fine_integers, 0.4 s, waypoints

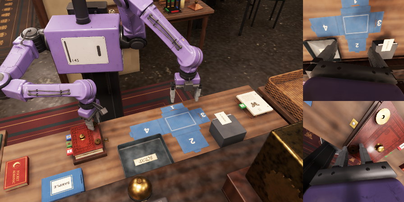R 400 27 76, 0 0 -100, 89 -45 0, 36. L 392 437 202, 0 0 -100, 0 100 0, 94. Base. Camera 1093 243 869, -72 5 -69, 7 100 0
39987,2706,7640,26745,16447,6,3601,39191,43705,20200,19,31404,5,9400,0,0,0

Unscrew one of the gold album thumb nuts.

39986,2749,7582,31431,79,-6,3601,39143,43749,20185,20,31403,11,9400,-7,0,-4
